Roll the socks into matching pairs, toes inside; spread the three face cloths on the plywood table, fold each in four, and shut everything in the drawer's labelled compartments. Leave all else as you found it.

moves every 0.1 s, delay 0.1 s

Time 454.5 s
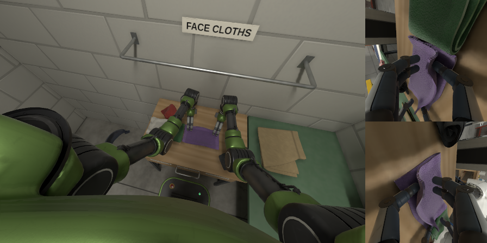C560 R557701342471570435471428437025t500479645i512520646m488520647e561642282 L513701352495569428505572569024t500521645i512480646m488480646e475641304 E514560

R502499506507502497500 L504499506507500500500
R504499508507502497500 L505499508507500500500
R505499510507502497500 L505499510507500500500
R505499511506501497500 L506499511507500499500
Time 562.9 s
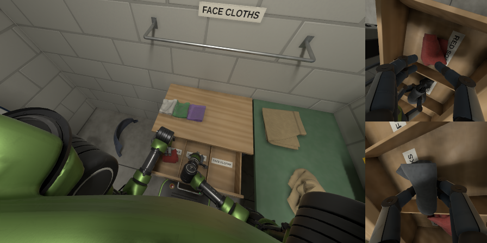C560 R519725300511597522457525413012t500483645i512512647m488513647e569655217 L476709312499595469502531595034t500526646i512475647m488475647e438654236 E514560

R495507490490500505500
R496506491490500505500
R496505492492499504500t500518493
R497503493494499503500
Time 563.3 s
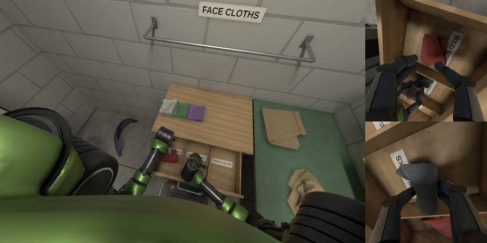C560 R518728296505599511456512411012t500483645i512512647m488513647e568655217 L476709312499595469502531595034t500526646i512475647m488475647e438654236 E514560

hold
R499500498498500501500
R500500499
hold
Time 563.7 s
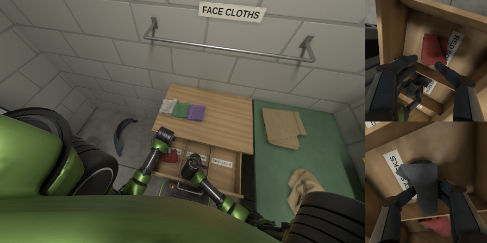C560 R517729295503600507456507410012t500484645i512512647m488514647e567655217 L476709312499595469502531595034t500526646i512475647m488475647e438654236 E514560

R500500499
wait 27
R500500499497500501500
R500499498494500503500
R499499498490500505500
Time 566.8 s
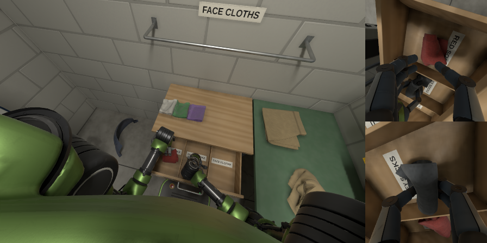C560 R517729295503600506456507410012t500484645i512512647m488514647e567655217 L476709312499595469502531595034t500526646i512475647m488475647e438654236 E514560

R499498498487500506500
R499498499486499507500
R500498499485499508500
R500499500485500508500
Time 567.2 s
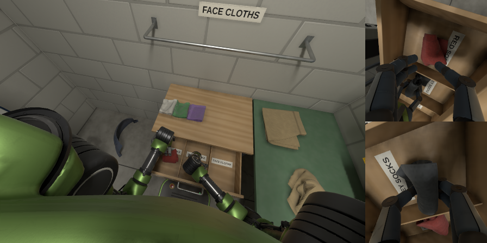C560 R517729294497600493456492411012t500484645i512512648m488514647e564656217 L476709312499595469502531595034t500526646i512475647m488475647e438654236 E514560

R500500500484500508500
R500500500484500508500
R501500501484500508500
R502500502484500507500
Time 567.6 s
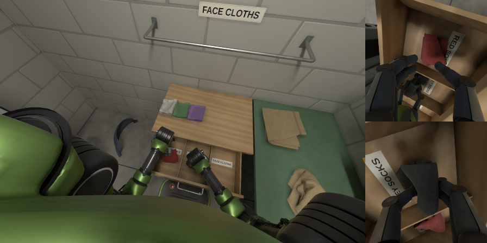C560 R516729294487596475458472414012t500484645i512513648m488514648e560656220 L476709312499595469502531595034t500526646i512475647m488475647e438654236 E514560

R502500503485500507500
R502500503485500508500
R502500503485500508500
R502500504486500507500
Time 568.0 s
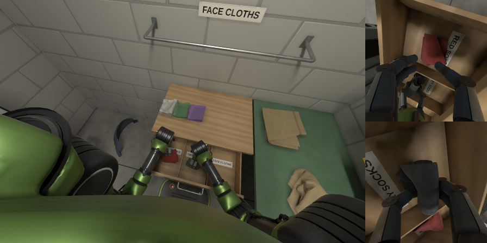C560 R517729294481590460460456420012t500485645i512513648m488514648e556657226 L476709312499595469502531595034t500526646i512475647m488475647e438654236 E514560

R503500505488500505500
R503501507494500503500
R504502508499500501500
R505503509502500499500
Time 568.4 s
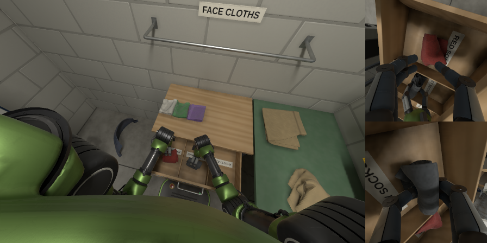C560 R517729296474580446464440428012t500485645i512513648m488514648e553657233 L476709312499595469502531595034t500526646i512475647m488475647e438654235 E514560

R506504510504500498500
R505504509506500497500
R504505508508500496500
R503504505508499496500
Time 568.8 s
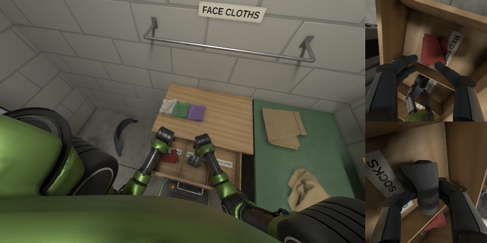C560 R519730299475582449463443426012t500485645i512513648m488514648e553657234 L476709312499595469502531595034t500526646i512475647m488475647e438654236 E514560

R502503503507499497500
hold
R501501500
hold
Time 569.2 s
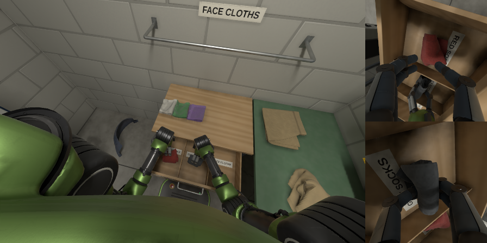C560 R520731301478587456462451422012t500485645i512513648m488514648e554657232 L476709312499595469502531595034t500526646i512475647m488475647e438654236 E514560

hold
hold
R500500500501500499500
R501500501503500499500
R501501503504500498500
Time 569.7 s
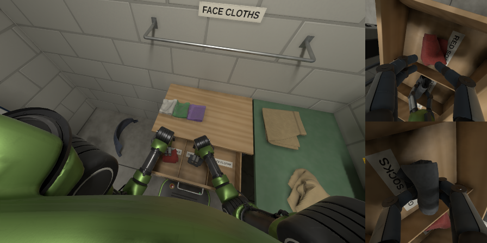C560 R520732301479588457461452421012t500485645i512513648m488514648e554657232 L476709312499595469502531595034t500526646i512475647m488475647e438654236 E514560

R502501504505500498500
R502501504505500497500
R502501504505501497500
R502501503505501498500
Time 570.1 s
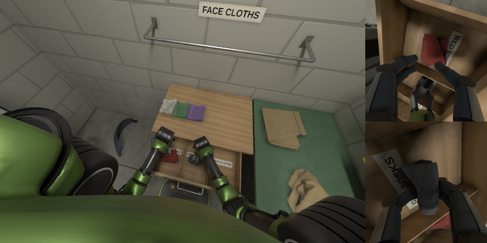C560 R521732303481590461460456419012t500485645i512513648m488514648e554657231 L476709312499595469502531595034t500526646i512475647m488475647e438654236 E514560

R502501502
R501501501502500499500
hold
hold
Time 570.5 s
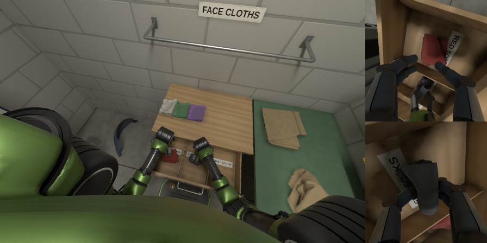C560 R521733304482592465459461418012t500485645i512513648m488514648e554657230 L476709312499595469502531595034t500526646i512475647m488475647e438654236 E514560

hold
R500499499501499500500t500514494i500487494m500487494
R500498499502499500500t500503498i500498497m500498497
Rt500490501i500511499m500510499
R500498499502500499500t500486501i500515499m500514499
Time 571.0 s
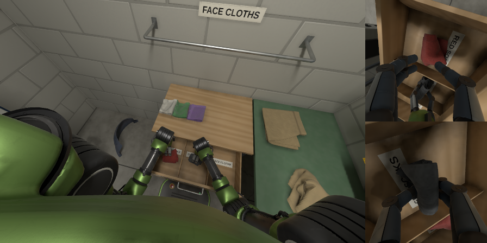C560 R521733304483592465459461417013t500484645i512514648m488515647e554657230 L476709312499595469502531595034t500526646i512475647m488475647e438654236 E514560

R500498499502500499500t500486500i500515499m500514499
R500497499502500499500t500489500i500512499
Rt500496500i500504500m500504500
R500498499502500499500t500501500m500500501
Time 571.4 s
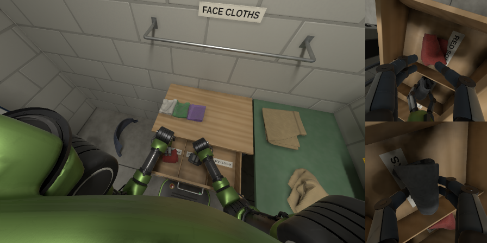C560 R521732304484593467459464416043t500469645i512529646m488529646e555657229 L476709312499595469502531595034t500526646i512475647m488475647e438654236 E514560

R500498499t500504499i500497500m500498500
R500497500502500499500t500510498i500493499m500493499
R501496501t500515496i500488497m500488497
R501495502502500499500t500511497i500491498m500491498
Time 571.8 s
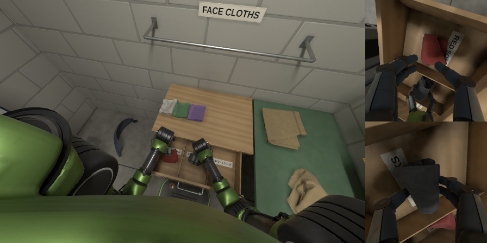C560 R521732304485594469459466416040t500472645i512529646m488528646e555657228 L476709312499595469502531595034t500526646i512475647m488475647e438654236 E514560

R502493502502500499500t500505499i500495499m500495499
R502489503503500499500t500500502i500498501m500498501
R502486503503500499500t500498502i500500501m500500501
R502483503503500499500
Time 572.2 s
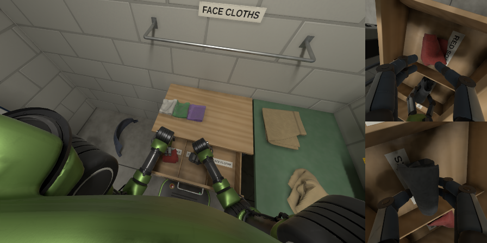C560 R522729305486595471458468415024t500480643i512521645m488521645e555657227 L476709312499595469502531595034t500526646i512475647m488475647e438654236 E514560

R502480503504500498500
R502477502505500497500t500499501i500500501
R501473501507500496500
R501470501508500496500m500500501
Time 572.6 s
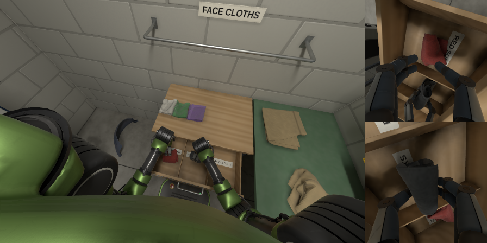C560 R523724306487596475458472414026t500478644i512522646m488521646e556657226 L476709312499595469502531595034t500526646i512475647m488475647e438654236 E514560

R501468501509500496500
R501468500508500496500
R501472500507500497500
R501478500505500498500
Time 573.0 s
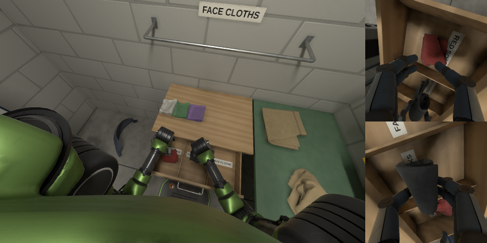C560 R523715307492598484457482412028t500477645i512522647m488522647e558657222 L476709312499595469502531595034t500526646i512475647m488475647e438654236 E514560

R500486500
R500493499501500499500
hold
hold
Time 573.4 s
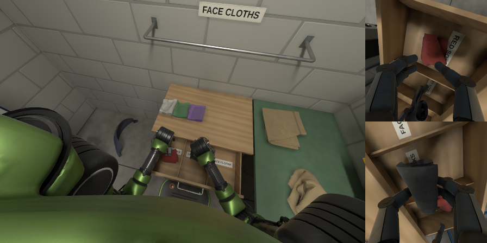C560 R523708307494599489456488411028t500477645i512522647m488522647e559656221 L476709312499595469502531595034t500526646i512475647m488475647e438654236 E514560

hold
hold
hold
hold
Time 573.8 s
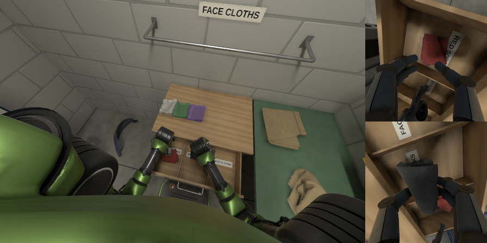C560 R523707307495599489456488411028t500477645i512522647m488522647e559656221 L476709312499595469502531595034t500526646i512475647m488475647e438654236 E514560

hold
hold
hold
hold
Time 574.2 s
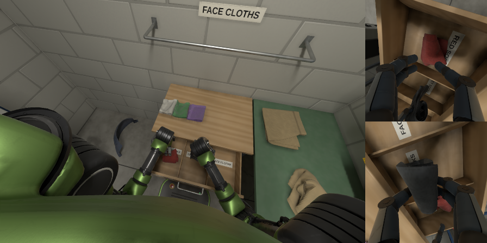C560 R523707307495599489456488411028t500477645i512522647m488522647e559656221 L476709312499595469502531595034t500526646i512475647m488475647e438654236 E514560

hold
hold
hold
hold
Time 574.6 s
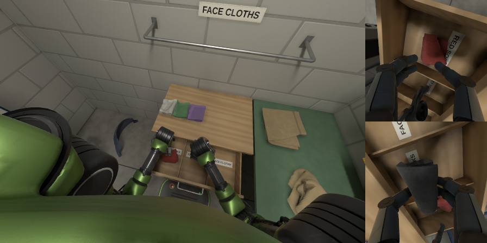C560 R523707307495599489456488411028t500477645i512522647m488522647e559656221 L476709312499595469502531595034t500526646i512475647m488475647e438654236 E514560

hold
hold
hold
hold
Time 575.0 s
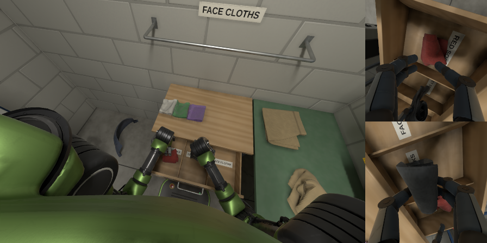C560 R523707307495599489456488411028t500477645i512522647m488522647e559656221 L476709312499595469502531595034t500526646i512475647m488475647e438654236 E514560

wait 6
R499501499503500499500t500502499i500498499m500498499
R499502498506500497500t500507498i500494498m500494498
R498505497509500496500t500512496i500490497m500490497
R498508496512500494500t500515494i500488496m500488496
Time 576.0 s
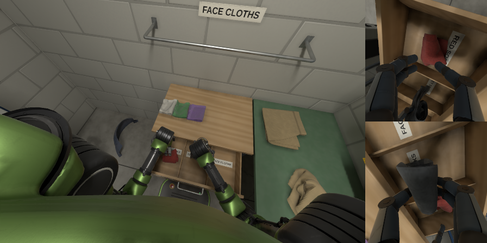C560 R523708307496600492456491411026t500478645i512521646m488521646e559656221 L476709312499595469502531595034t500526646i512475647m488475647e438654236 E514560

R497511495513500494500t500513495i500490497m500490497
R497513495514500493500i500491497m500491497
R498515495513500494500
R498517496513500494500i500492498
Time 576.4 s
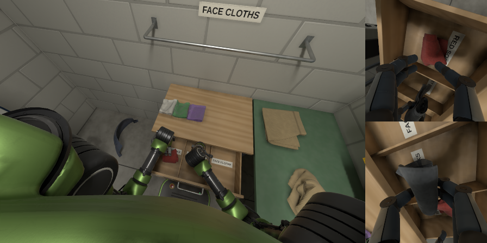C560 R522712306504600508456509411015t500484643i512516645m488516645e563656217 L476709312499595469502531595034t500526646i512475647m488475647e438654236 E514560

R498519496513500494500
R498519496512500494500
R497518494509500496500t500511497m500491498
R497516492t500511496
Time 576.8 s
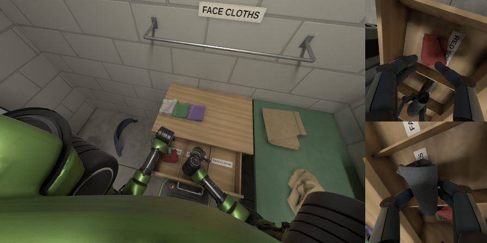C560 R522718305511597522457524413015t500484643i512515645m488516645e566655216 L476709312499595469502531595034t500526646i512475647m488475647e438654236 E514560

R495514490501500500500i500492498
R495512488t500512495i500491497m500491497
R494512487498500501500
R494511487496500502500
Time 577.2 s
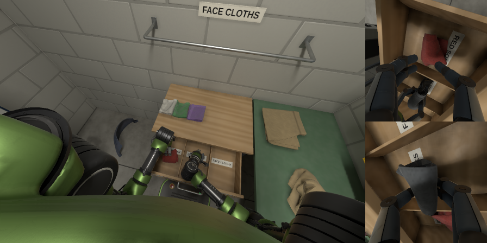C560 R521722303511597524457526414014t500484644i512515645m488515645e568655216 L476709312499595469502531595034t500526646i512475647m488475647e438654236 E514560

R493510487493500504500
R494509488490500505500
R495508489488500506500
R495507490489500505500
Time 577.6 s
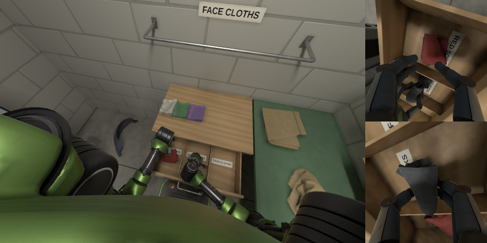C560 R519726299508598517456519412014t500484644i512515645m488515645e568655217 L476709312499595469502531595034t500526646i512475647m488475647e438654236 E514560

R496506492491500505500
R497504494493500504500
hold
hold
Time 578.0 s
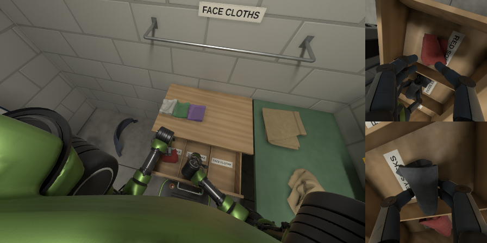C560 R517729295502600505456505410014t500484643i512515645m488515645e567655216 L476709312499595469502531595034t500526646i512475647m488475647e438654236 E514560

R500500498499500500500
Rt500512496
R500500499
hold
Rm500490497
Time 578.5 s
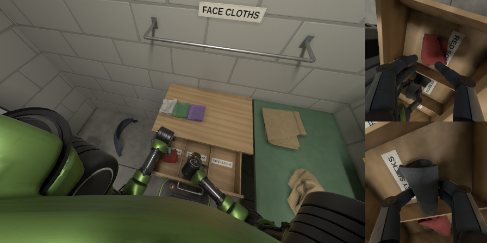C560 R517729295501600503456504410014t500484643i512515645m488516645e567655217 L476709312499595469502531595034t500526646i512475647m488475647e438654236 E514560

hold
R500500500
Ri500490497
hold
Rt500512495
hold
Rm500489496
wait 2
R500499499497500501500
R500499498494500503500
R499498498490500505500
